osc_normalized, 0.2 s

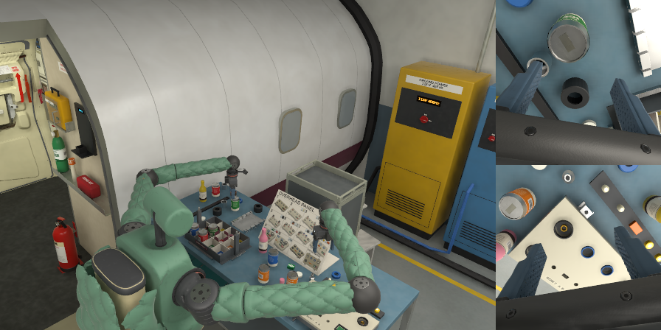R 738 -289 240, 0 0 -100, 87 -49 0, 76. L 879 484 133, -1 0 -100, -57 -82 1, 76. Base. Camera -604 -1103 1447, 63 62 -46, 71 -70 3

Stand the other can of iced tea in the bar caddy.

[0.000, 0.000, 0.000, 0.000, 0.000, 0.000, -0.38, 0.090, 0.049, 0.000, 0.000, -0.002, 0.008, -0.39, 0.000, 0.000, 0.000]
